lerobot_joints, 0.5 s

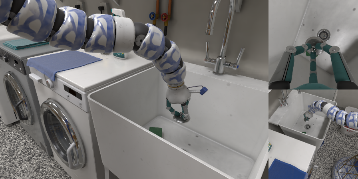R joints 92 7 -17 15 155 21 -29, 405 -796 212, 19 -30 -94, -63 70 -35, 16, tips 0 -15 146, 13 8 146, -15 9 146. Torso joints 798. Camera -226 -580 643, 89 -3 -45, -4 -100 0
{"j1.pos": 92.4, "j2.pos": 6.5, "j3.pos": -17.0, "j4.pos": 14.6, "j5.pos": 154.7, "j6.pos": 21.1, "j7.pos": -28.5, "grip.pos": 11, "thumb_x.pos": 0.0, "thumb_y.pos": -15.1, "thumb_z.pos": 145.7, "index_x.pos": 13.3, "index_y.pos": 8.2, "index_z.pos": 146.3, "middle_x.pos": -15.3, "middle_y.pos": 8.6, "middle_z.pos": 146.3, "t1.pos": 797.6}

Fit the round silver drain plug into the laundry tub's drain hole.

{"j1.pos": 93.5, "j2.pos": 6.8, "j3.pos": -16.5, "j4.pos": 13.3, "j5.pos": 155.6, "j6.pos": 19.5, "j7.pos": -28.0, "grip.pos": 1, "thumb_x.pos": 0.0, "thumb_y.pos": -12.1, "thumb_z.pos": 144.7, "index_x.pos": 7.3, "index_y.pos": 5.2, "index_z.pos": 143.3, "middle_x.pos": -7.3, "middle_y.pos": 4.6, "middle_z.pos": 142.3, "t1.pos": 797.7}
